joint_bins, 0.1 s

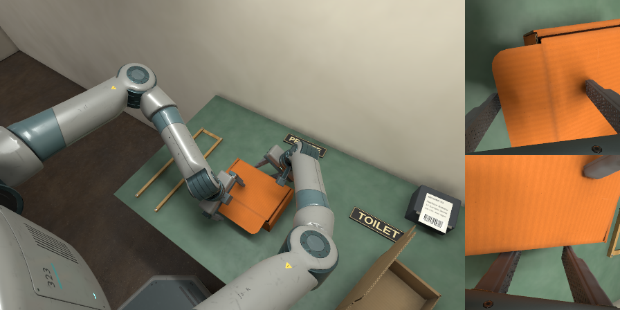R joints 69 12 -90 52 107 -59 20, 713 27 52, -8 53 -85, -13 84 53, 60. L joints 83 14 -116 112 53 -76 28, 534 24 74, 32 5 -95, 94 14 32, 128. Torso joints 814. Base. Camera 302 -337 946, 35 47 -81, 72 -69 -9

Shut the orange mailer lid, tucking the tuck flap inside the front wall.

128 128 128 128 128 128 128 119 130 129 130 124 136 131 120 255 128 128 128 128
